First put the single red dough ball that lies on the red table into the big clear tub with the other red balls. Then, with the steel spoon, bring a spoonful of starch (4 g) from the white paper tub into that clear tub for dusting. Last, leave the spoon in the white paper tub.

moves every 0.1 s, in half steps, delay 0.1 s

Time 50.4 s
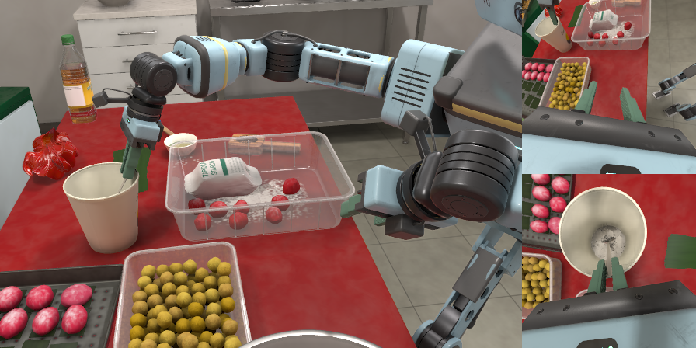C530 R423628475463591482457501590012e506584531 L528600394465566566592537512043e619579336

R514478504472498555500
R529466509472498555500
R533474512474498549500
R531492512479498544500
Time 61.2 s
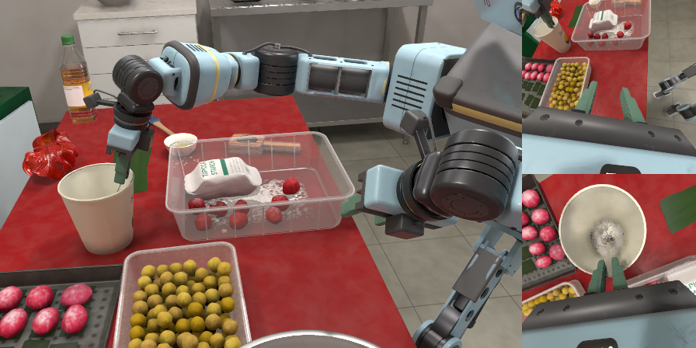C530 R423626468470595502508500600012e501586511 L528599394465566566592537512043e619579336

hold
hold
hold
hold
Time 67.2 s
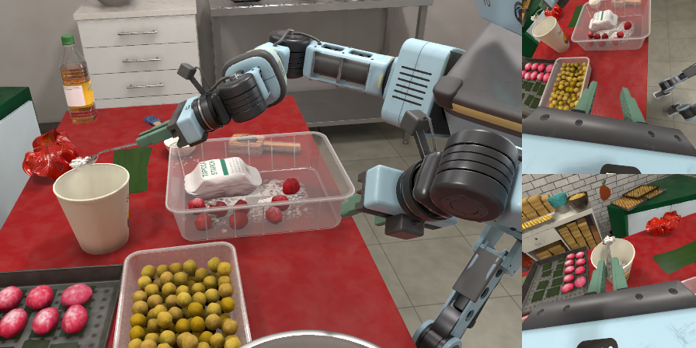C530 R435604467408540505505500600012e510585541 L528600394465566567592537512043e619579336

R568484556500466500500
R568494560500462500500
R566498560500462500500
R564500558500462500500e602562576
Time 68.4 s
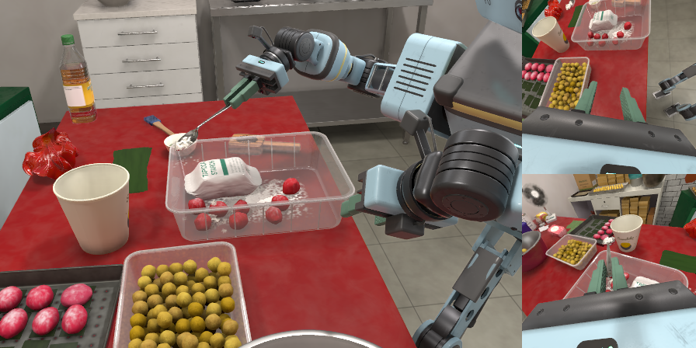C530 R477601505435540435429500571012e568616580 L528599394465566566592537512043e619579336

R534512536500474500500
R520506520500486500500
hold
hold
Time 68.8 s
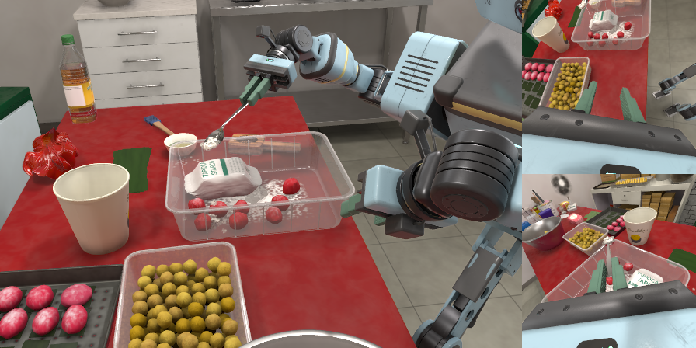C530 R485603513448539424417500556012e575623579 L528599394465566566592537512043e619579336

hold
hold
R498518500504500496500
R496538496509500493500
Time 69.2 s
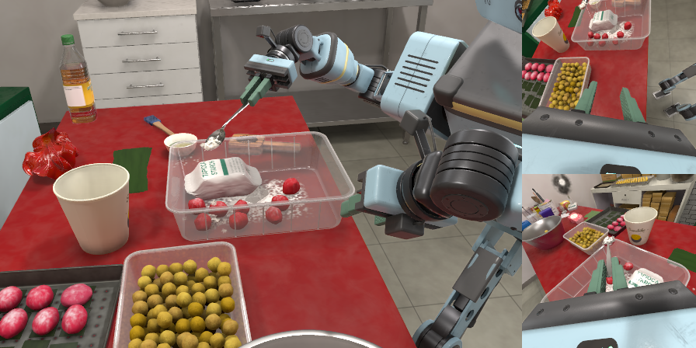C530 R485603513448539424417500556012e574623579 L528600394465566566592537512043e619579336

R495562491515500490500e503482508
R493582489522498486500
R493580491527494493500
R495564491532486504500
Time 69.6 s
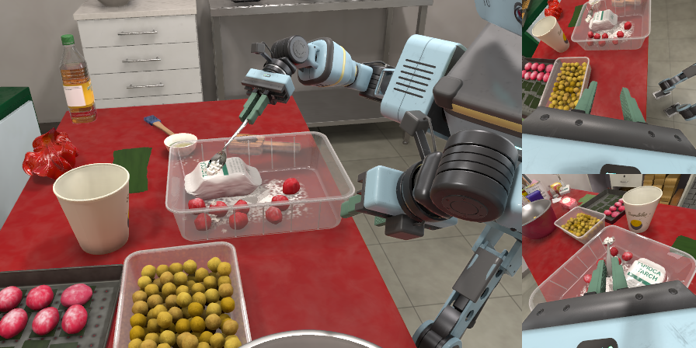C530 R484616511452552429417500556012e574620580 L528600394465566566592537512043e619580336

R495538493536472522500
R494516495540458537500
R494504497541452543500e480488500
R494502497541450545500
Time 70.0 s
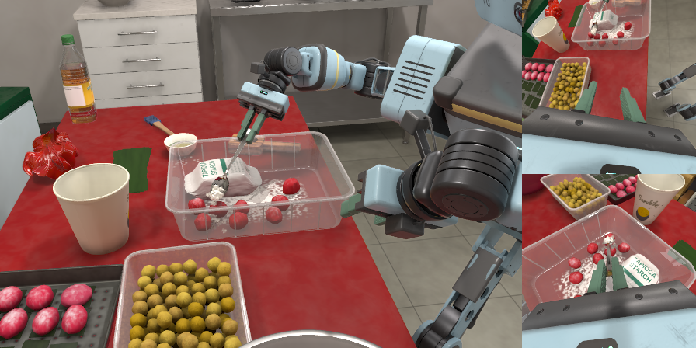C530 R483626510457563436410474535012e570617580 L528599394465566566592537512043e619579336

R494500495539450547500
R494498497539450547500
R496496498539448549500
R496496496537446548500
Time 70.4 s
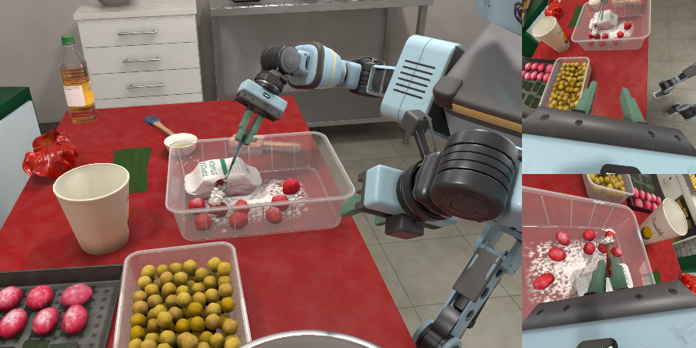C530 R481626509458567439418443494012e566616580 L528600394465566566592537512043e619579336

R496496496535446546500
R496496498533446546500e494496499
R498496498531450542500
R498496498528456537500
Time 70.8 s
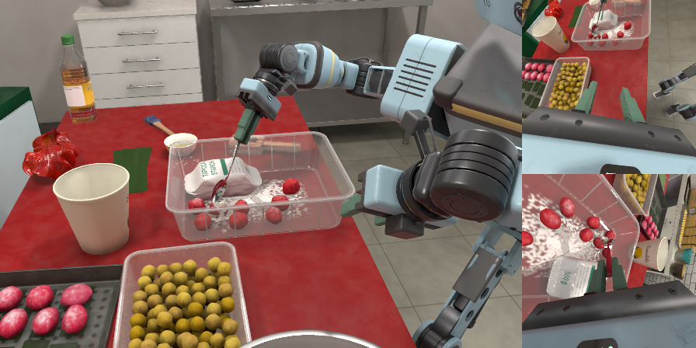C530 R480625508458569441460427444012e564616579 L528600394465566566592537512043e619579336

R498496498521466529500
R498498500514478520500
R500500500507490509500
R500498500
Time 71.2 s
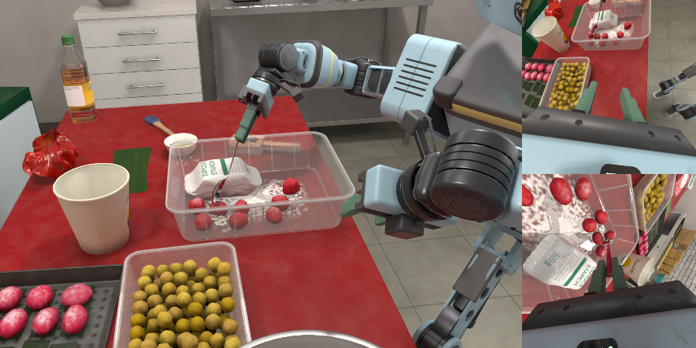C530 R480625508457569442493433426012e563616579 L528600394465566566592537512043e619579336

R500492498494508495500
R498482498489518489500
R496470498480532480500
R494458495473544471500
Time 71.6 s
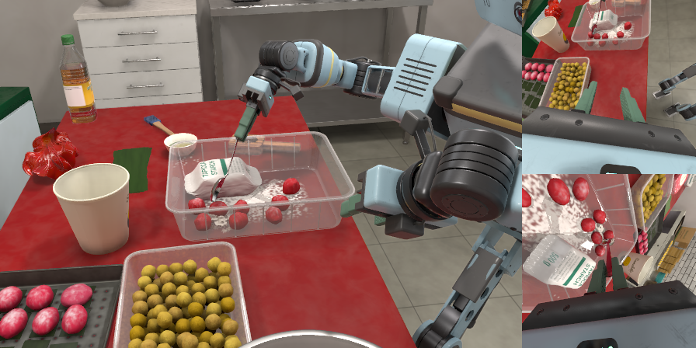C530 R480623508457569442489432427012e563616579 L528600394465566566592537512043e619579336

R493448491466554462500
R489442489463562458500e470474497
R482442484459568457500e466466496
R476446477458570461500
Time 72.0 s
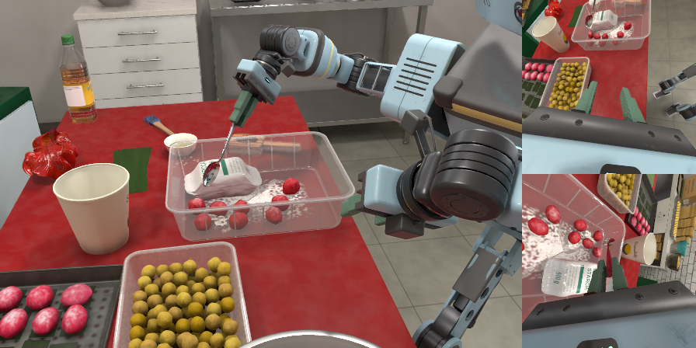C530 R478612506452567444444427460012e558613578 L528599394465566566592537512043e619579336

R469450470458570465500
R464454466459568469500
R458458463459570473500
R452462458459572475500
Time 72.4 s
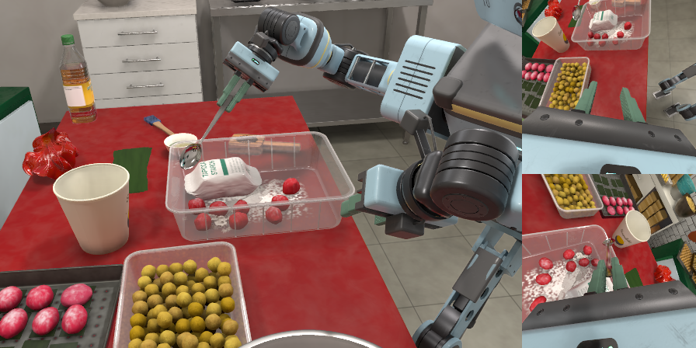C530 R472601500443565451420443518012e548606576 L528599394465566566592537512043e619579336

R447466452461572475500
R444470447464570478500
R442476445468568482500
R440482445472566485500
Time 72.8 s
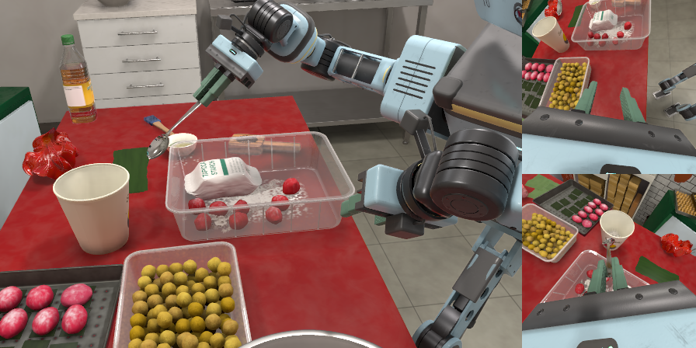C530 R462594491433565464433467566012e531596566 L528599394465566566592537512043e619579336

R436486442475562487500
R432490440479560490500
R434496440481558492500e437460398
R440498443485552494500
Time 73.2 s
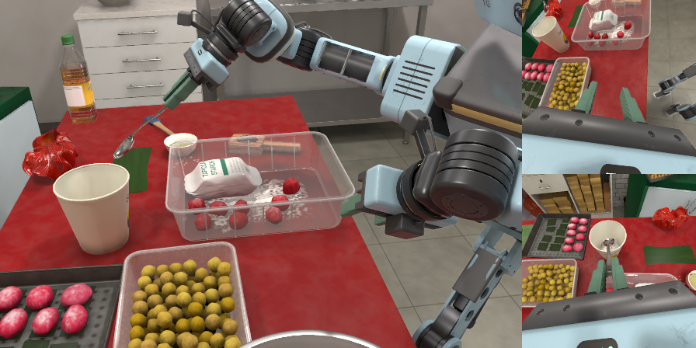C530 R448590478428568485470489595012e515584548 L528599394465566566592537512043e619579336

R455500457490538497500
R471498473492524497500
R485500488496512498500
R496500498498504500500
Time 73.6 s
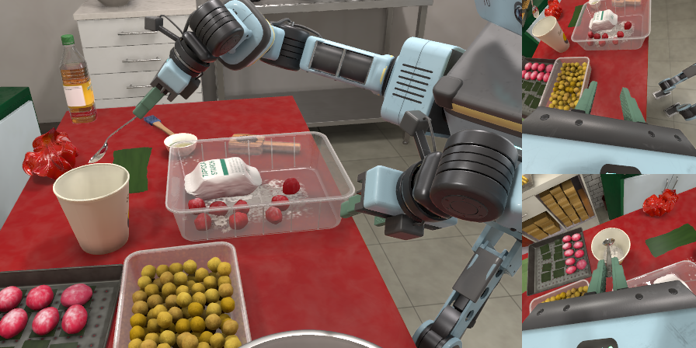C530 R436589467429571504505500600012e507578530 L528600394465566566592537512043e619579336

hold
hold
R494516501500500498500
R486538502500500496500
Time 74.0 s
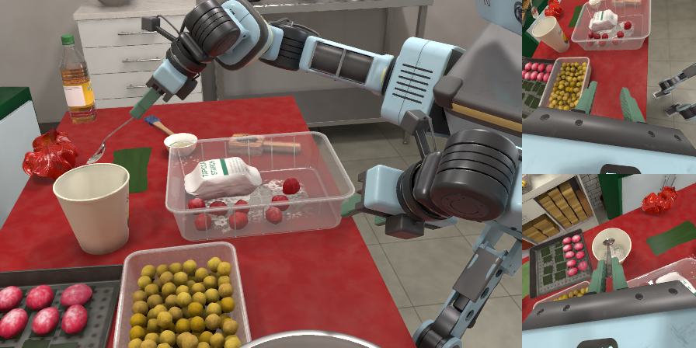C530 R436589466430571505507501600012e506578529 L528599394465566566592537512043e619579336

R476564501501500492500
R468580502499500488500
R460586501498500480500
R457582503499500472500e486518464
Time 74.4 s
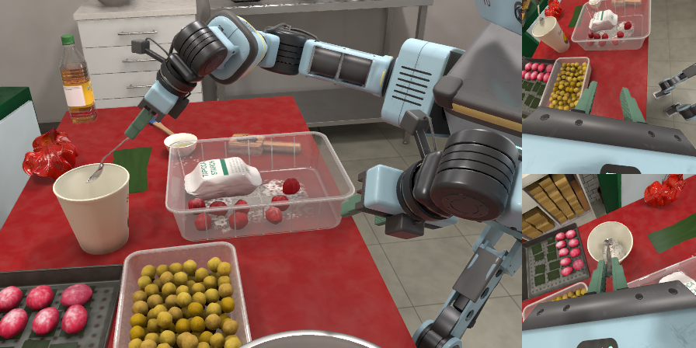C530 R431602467434575505508500600012e505581528 L528599394465566566592537512043e619579336

R463572504499500472500e485518458
R472560503499500476500e488518462
R480546502498500482500e490514467
R488538501499500488500e495508477
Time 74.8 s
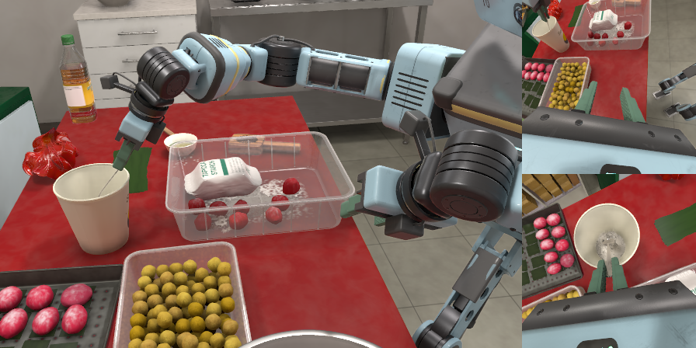C530 R423618467451587504507500600012e502585520 L528600394465566566592537512043e619579336

R492536501499500494500
R494530501498500496512
R498518502
hold
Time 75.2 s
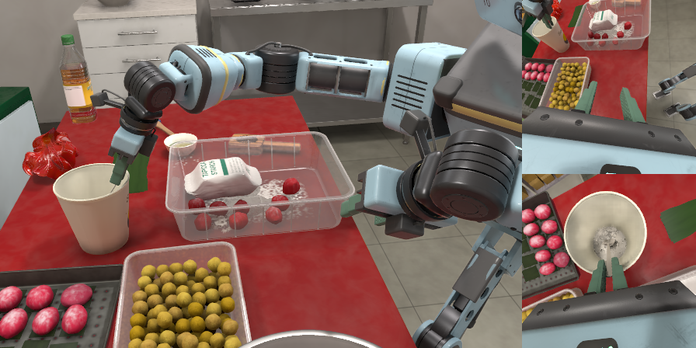C530 R420626467457590503507500600015e501587516 L528600394465566566592537512043e619579336

hold
hold
hold
R500498500
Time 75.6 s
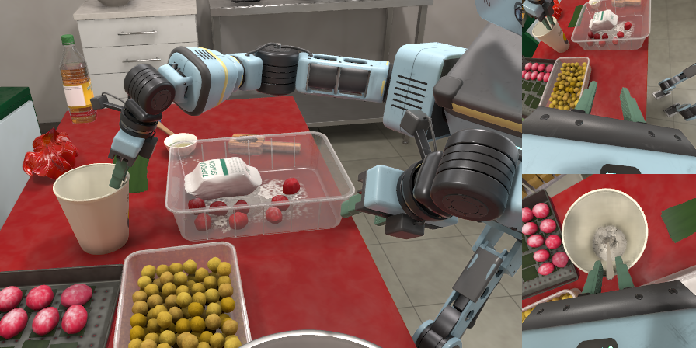C530 R420627467457590503507500600024e501587516 L528599394465566566592537512043e619579336

R506488501
R512474499
R520454498
R531440495
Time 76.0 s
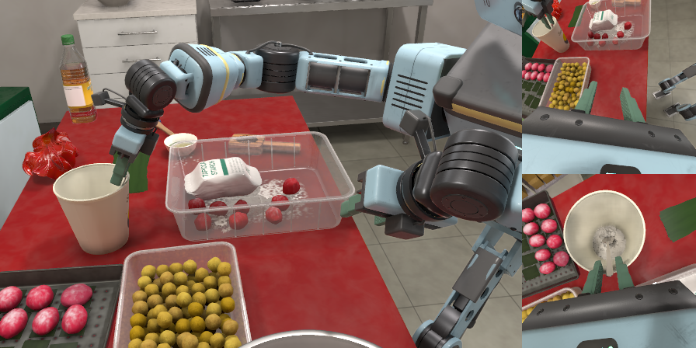C530 R422624467457590503507500600024e502586517 L528600394465566566592537512043e619579336

R549436495
R563442495
R569456496
R567470494e507498525
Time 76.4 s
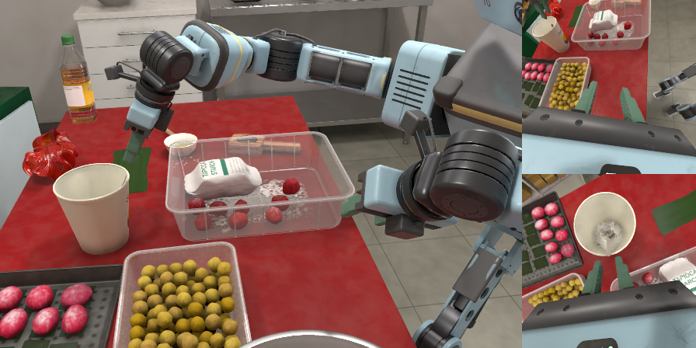C530 R432611467457590503507500600024e504581522 L528599394465566566592537512043e619579336

R553480494500502498500
R535488496
R518494498
hold
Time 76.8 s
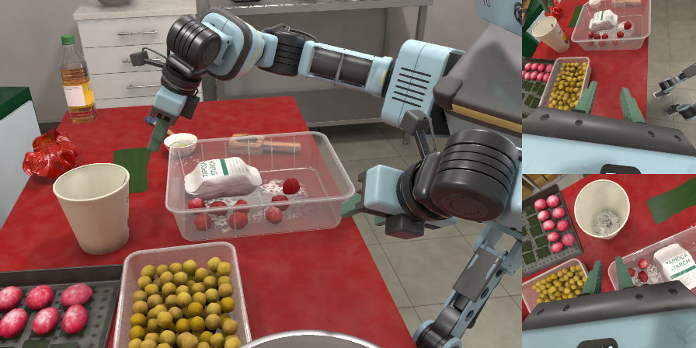C530 R443606465457590503508500600024e505580526 L528599394465566566592537512043e619579336

hold
hold
hold
hold
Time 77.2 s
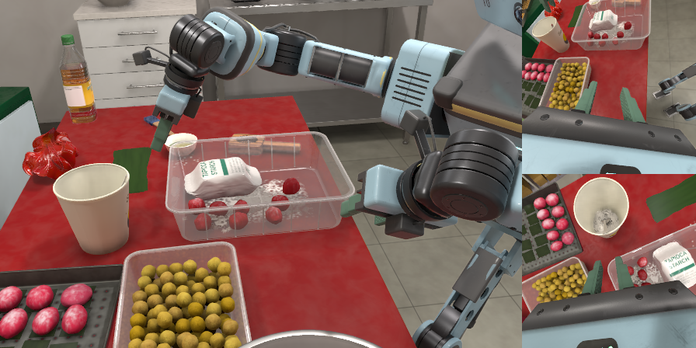C530 R444606466458591503508500600024e505580527 L528599394465566566592537512043e619579336

hold
hold
hold
hold
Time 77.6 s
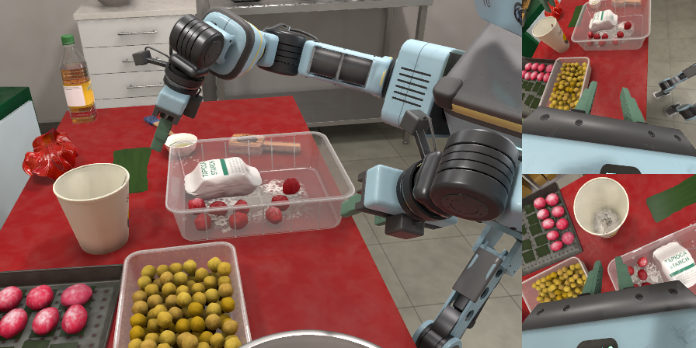C530 R444606465458591503508500600024e505580527 L528599394465566566592537512043e619579336

done
